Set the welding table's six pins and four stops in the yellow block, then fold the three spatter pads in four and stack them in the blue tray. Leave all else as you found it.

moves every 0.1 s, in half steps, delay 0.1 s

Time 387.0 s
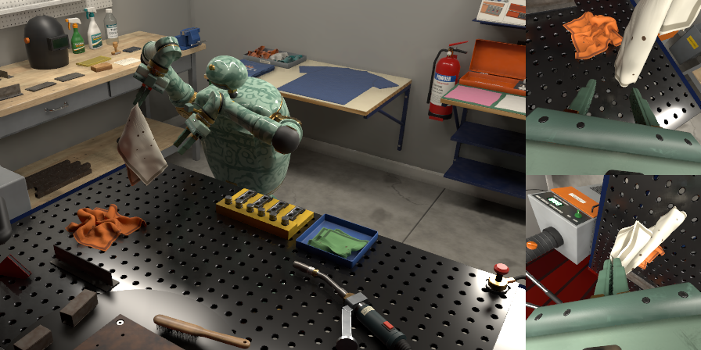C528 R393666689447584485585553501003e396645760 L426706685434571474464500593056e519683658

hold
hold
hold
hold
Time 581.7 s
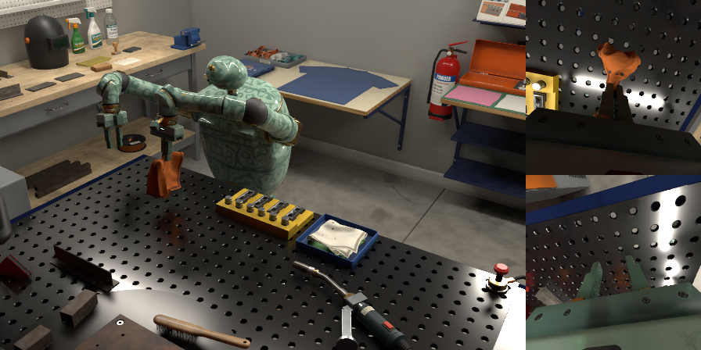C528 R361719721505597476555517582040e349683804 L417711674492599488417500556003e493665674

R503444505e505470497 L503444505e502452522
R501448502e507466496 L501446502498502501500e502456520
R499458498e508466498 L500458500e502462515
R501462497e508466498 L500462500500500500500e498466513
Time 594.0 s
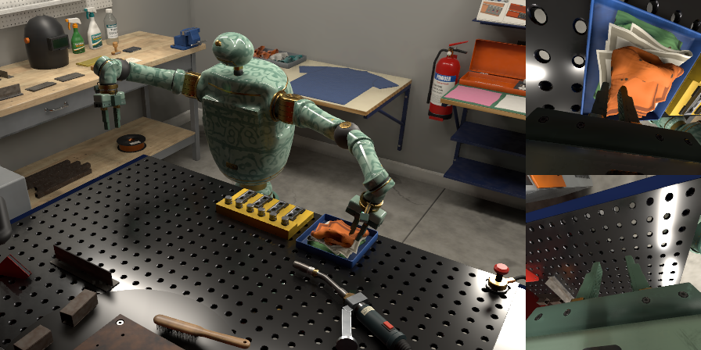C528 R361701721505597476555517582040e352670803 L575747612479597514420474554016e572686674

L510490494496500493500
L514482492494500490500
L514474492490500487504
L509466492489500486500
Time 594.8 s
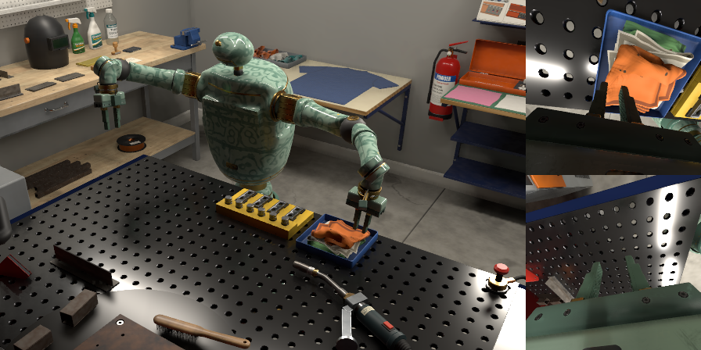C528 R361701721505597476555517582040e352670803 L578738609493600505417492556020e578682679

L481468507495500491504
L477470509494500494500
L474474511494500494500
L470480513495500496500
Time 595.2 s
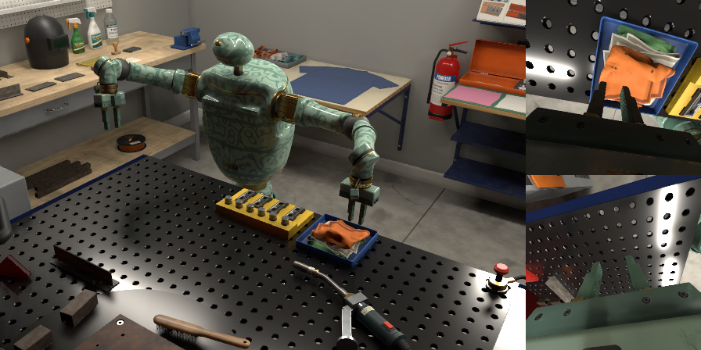C528 R361701721505597476555517582040e352670803 L574731610500600500417500556024e581681682

L469484514495500496500
L470486513493500497500
L472488512
L478490511497500499500
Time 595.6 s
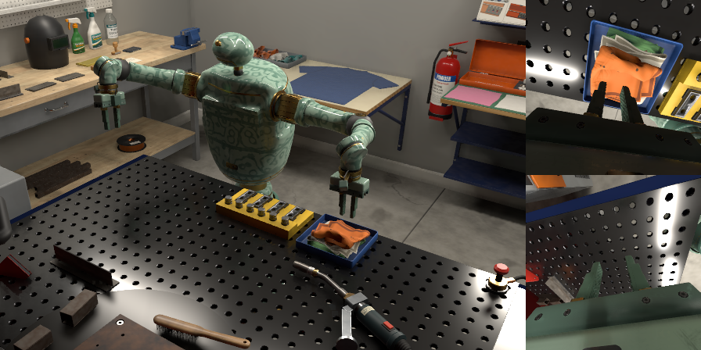C528 R361701721505597476555517582040e352670803 L567727612503600495417505556024e584682684

L485494506
L492496502
L497498502500500500500
hold
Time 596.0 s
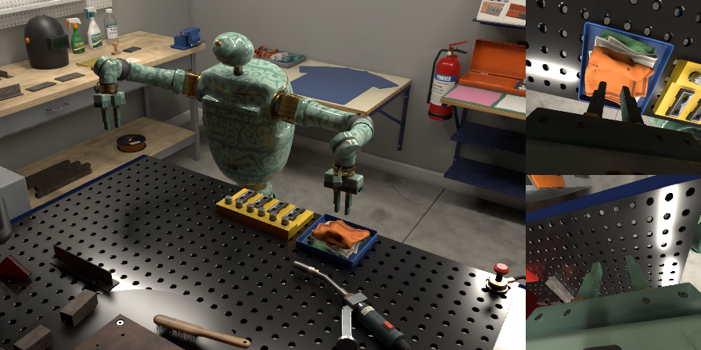C528 R361701721505597476555517582040e352670803 L564726614504600494417507556024e584682685

hold
L501500502500506500490
L502502503497514499500
L503504505497520499500
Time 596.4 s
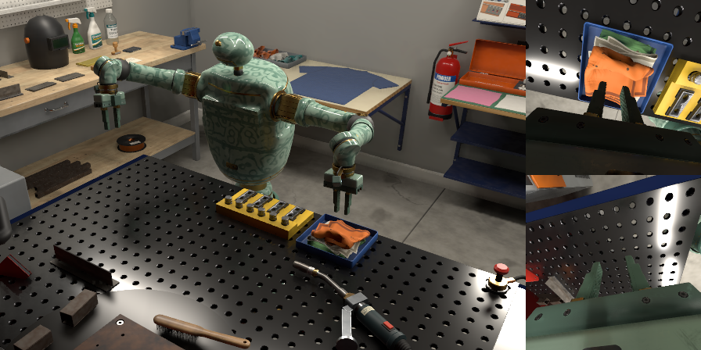C528 R361701721505597476555517582040e352670803 L564726614504600494418507557015e585682685

L501506506496526498500
L502508508496530498500
L502508508496534498500
L502508508495536499500
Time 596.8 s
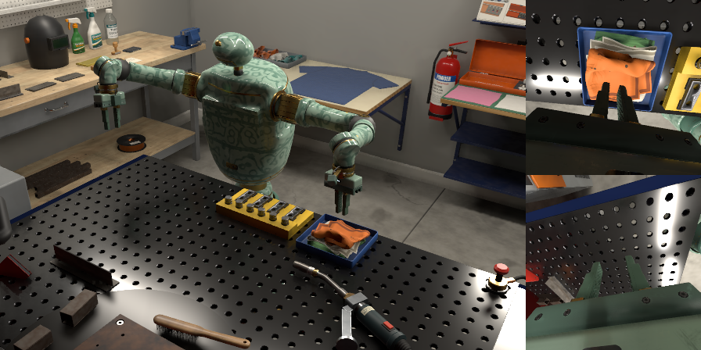C528 R361701721505597476555517582040e352670803 L564728615504599490430509571014e587684687

L502508508495536499500
L503508510496534498500
L503508510496534498500
L502506508495534499500
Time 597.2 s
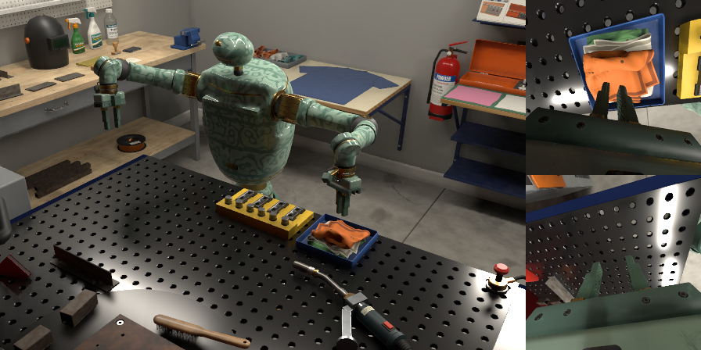C528 R361701721505597476555517582040e352670803 L564729617502599486451513586014e590687690

L502506508495536499500
L502508508496536498500
L502508508496534498500
L502508508495534499500
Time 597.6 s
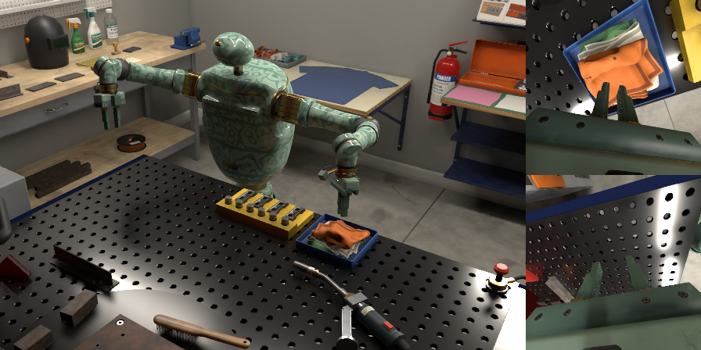C528 R361701721505597476555517582040e352670803 L565731618499599483476516596014e592689694

L502510508495536499500
L502510508496536498500
L500510507496536498500
L501512509495534499500e505514513
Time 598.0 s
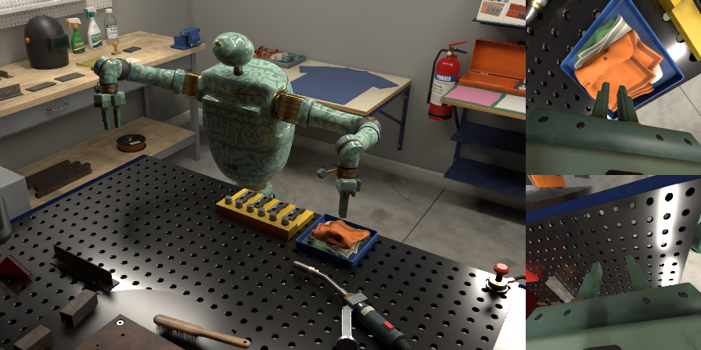C528 R361701721505597476555517582040e352670803 L565733620496598481502520598014e594690697

L503516510495534499500e508520516
L503520510495534499500
L501526509496536498500
L501528509496536498500
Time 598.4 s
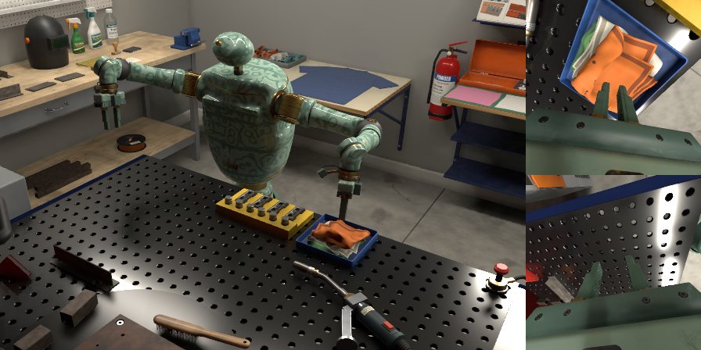C528 R361701721505597476555517582040e352670803 L565737622492597479528523593014e596694700

L501528509495534499500
L502526508495532499500
L501524506496528498500
L500518504497522499500
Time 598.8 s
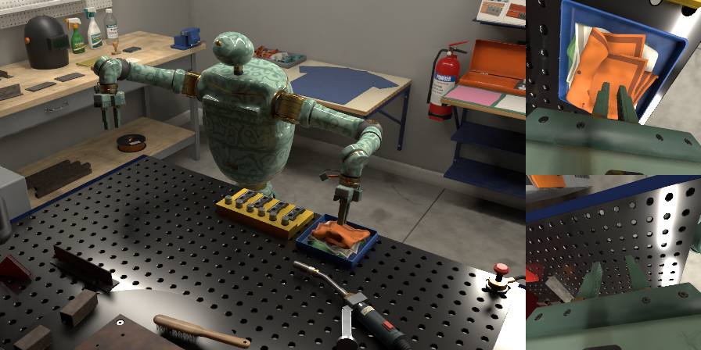C528 R361701721505597476555517582040e352670803 L566743623488597478551525582014e597696703

L502512503497516499500
L502506503
L501502502500502500500
hold
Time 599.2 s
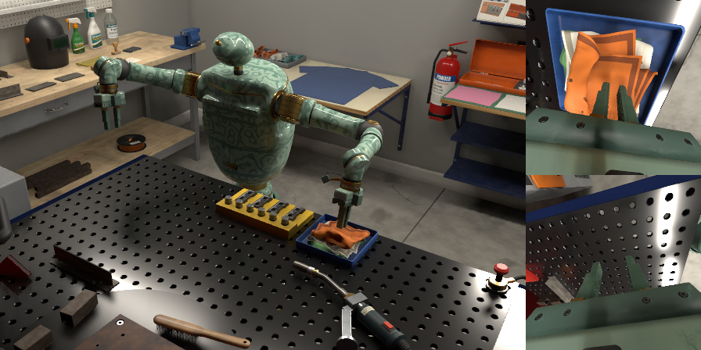C528 R361701721505597476555517582040e352670803 L566746624486597478561526575014e597697704

hold
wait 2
L498500501
L498502501
hold
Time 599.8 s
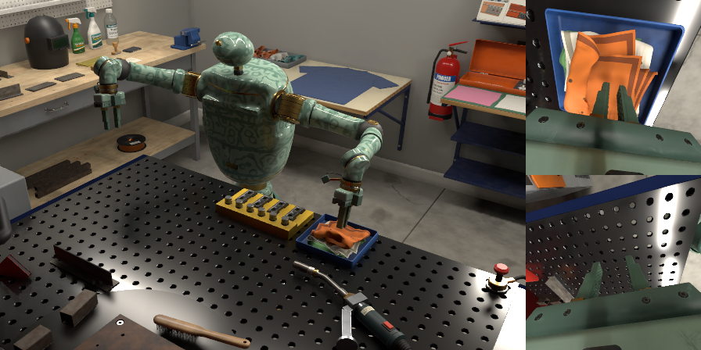C528 R361701721505597476555517582040e352670803 L566746624486597479561526575014e597697704

hold
L500502500
hold
L500502500
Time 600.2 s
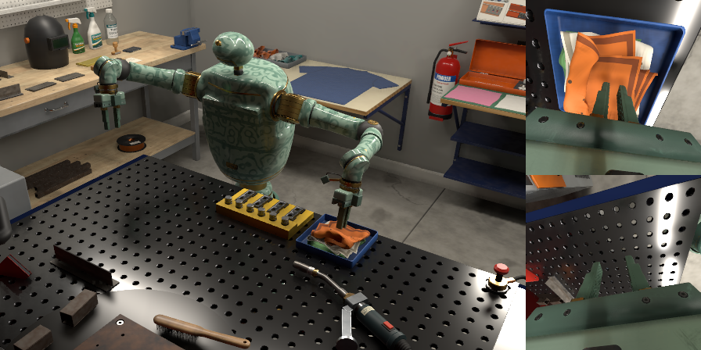C528 R361701721505597476555517582040e352670803 L565747624486597479561526575014e597696704

hold
L500500500
L500502500
hold
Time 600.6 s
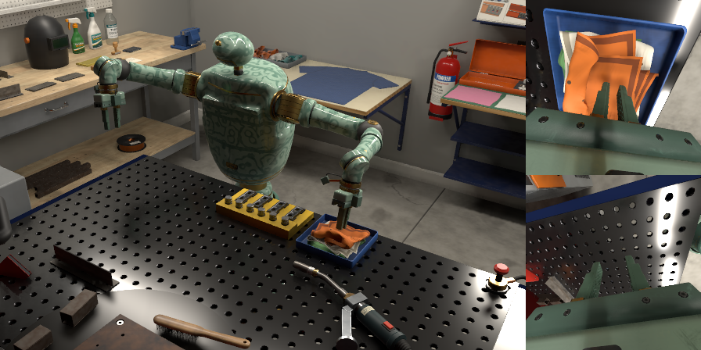C528 R361701721505597476555517582040e352670803 L565747624486597479561526575014e597696703

hold
hold
L500502500
L500504500
L501508502
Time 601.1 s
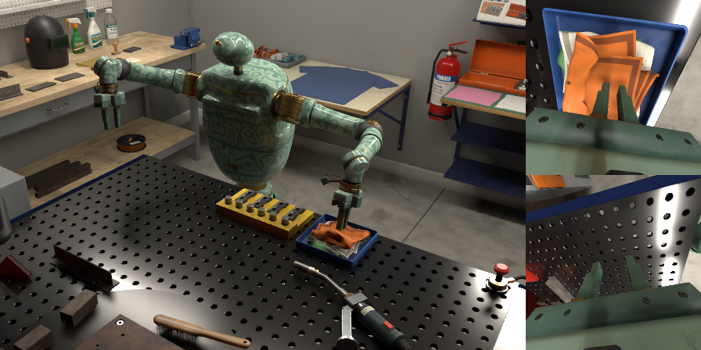C528 R361701721505597476555517582040e352670803 L565748624486597479561526575014e597696703

L501508502
L500508500
L500508500
L500508500
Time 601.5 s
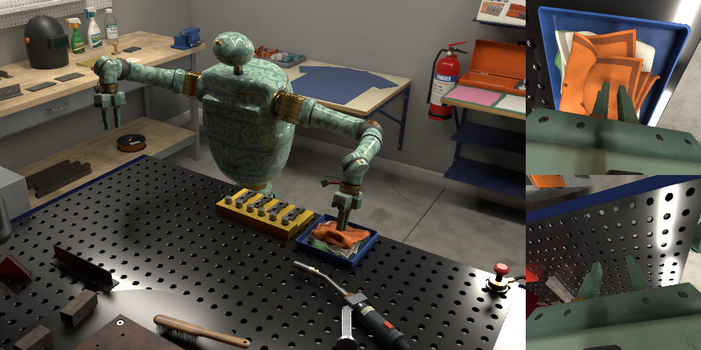C528 R361701721505597476555517582040e352670803 L565750624486597479561526575014e597696703

L501508502
L501508502
L501510502
L500510500
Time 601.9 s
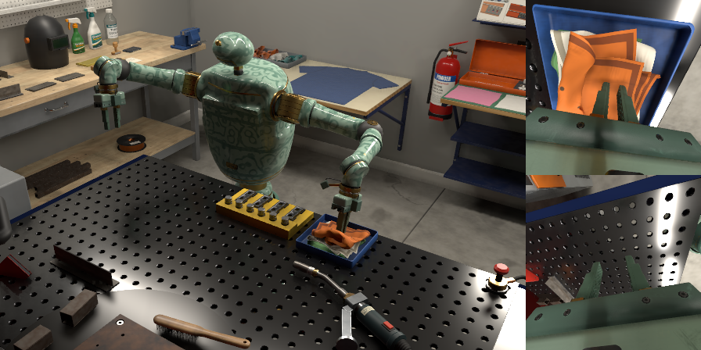C528 R361701721505597476555517582040e352670803 L565752624486597479561526575014e597696703

L500510500
L500500500
hold
hold
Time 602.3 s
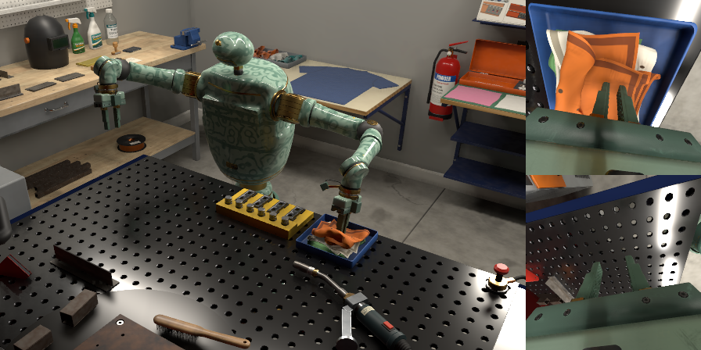C528 R361701721505597476555517582040e352670803 L565753624486597479561526575014e597696703

L501500502
hold
hold
L498500497
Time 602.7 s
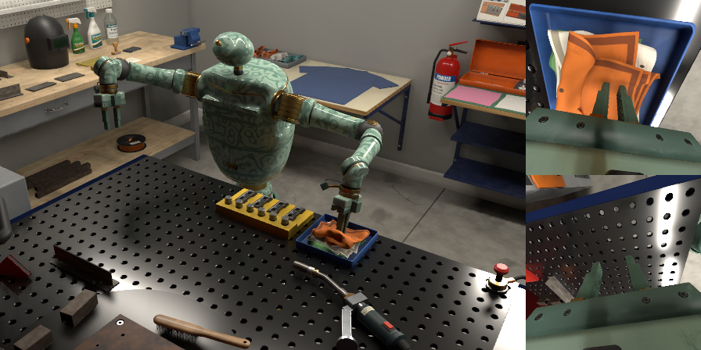C528 R361701721505597476555517582040e352670803 L565752624486597479561526575014e597696703

L496498493498500501509
L493498492
L492498491498500501517
L493498492
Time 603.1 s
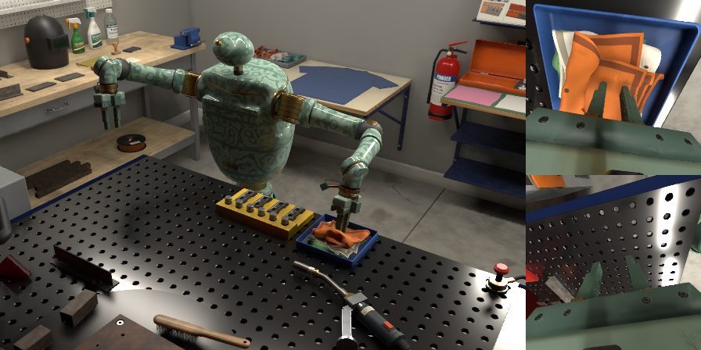C528 R361701721505597476555517582040e352670803 L565752623485596478561526575023e597696702

L493498492498500501509
L493496492
L493498492498500501509
L493496492
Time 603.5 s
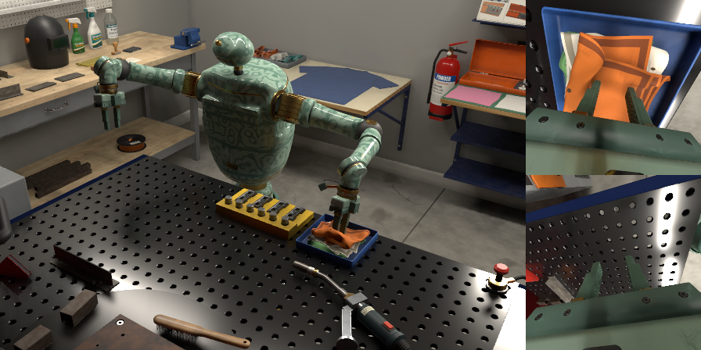C528 R361701721505597476555517582040e352670803 L563752621485596478561527575042e596695701

L495498491498500501510
L494496490
L493498492498500501509
L493496492497500502500
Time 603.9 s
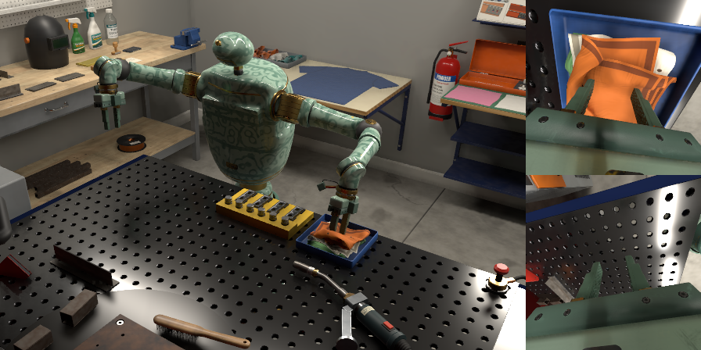C528 R361701721505597476555517582040e352670803 L562751619485596477560528575061e595694699

L493496492497500502509
L492496491
L493498492498500501510
L493496492
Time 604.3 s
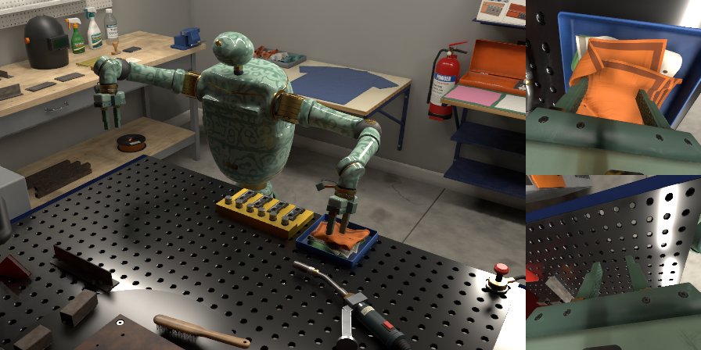C528 R361701721505597476555517582040e352670803 L560750617484596476560529574079e595693698

L496496493498500501509
L497498495
hold
hold
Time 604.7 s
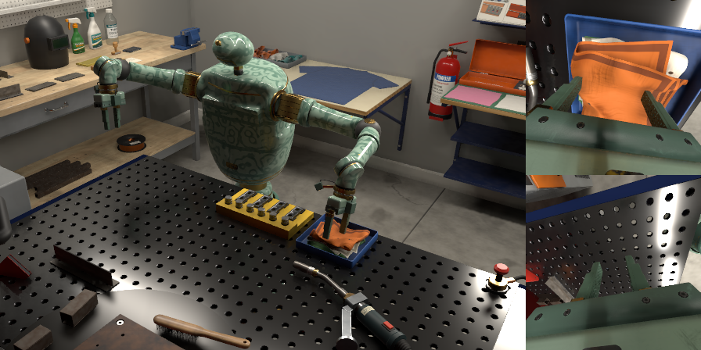C528 R361701721505597476555517582040e352670803 L559749616483595475560530574098e594692697

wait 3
L499502498502500499500
L499504498505500497500
L499504498507500496500
L500506500507500496500
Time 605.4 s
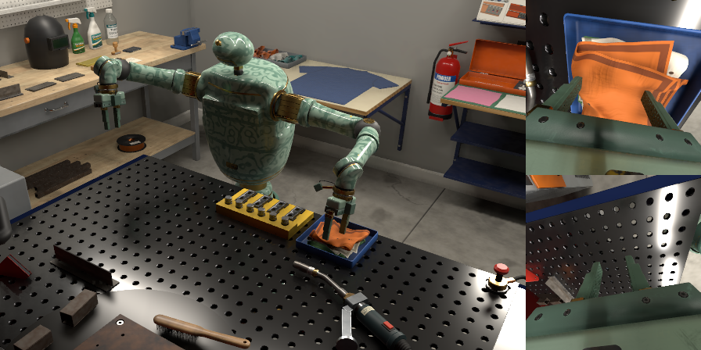C528 R361701721505597476555517582040e352670803 L559750616485596478561527575098e593691696

L500506500509500495500
L499504498509500495500
L499504498508500493500
L500506500506500494500
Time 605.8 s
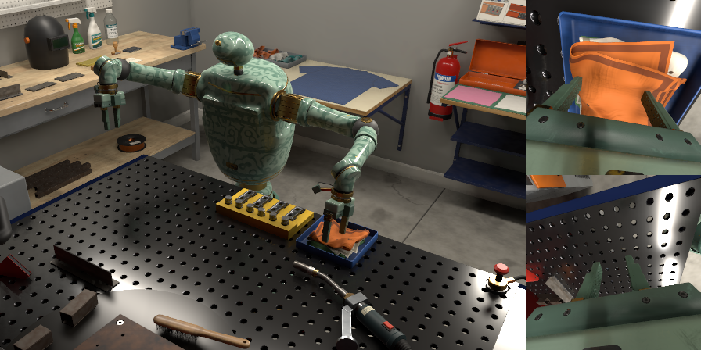C528 R361701721505597476555517582040e352670803 L559751616489598484562519576098e591689692

L500506500507500496500
L500504500509500495500
L499504498509502495500
L497506499509500495500
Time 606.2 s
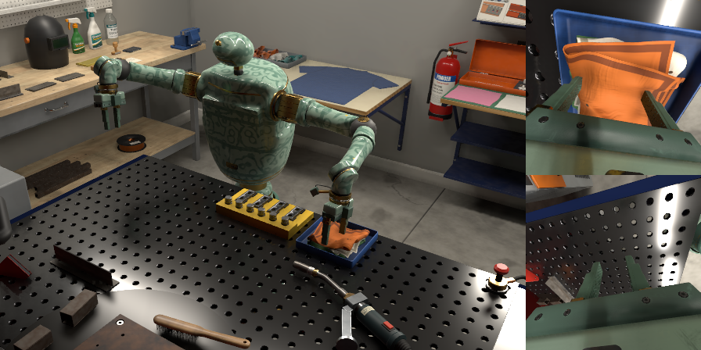C528 R361701721505597476555517582040e352670803 L559752615493599490562512577098e588687688

L500504500506500494500
L500504500506500494500
L501504502505500497500
L500502500
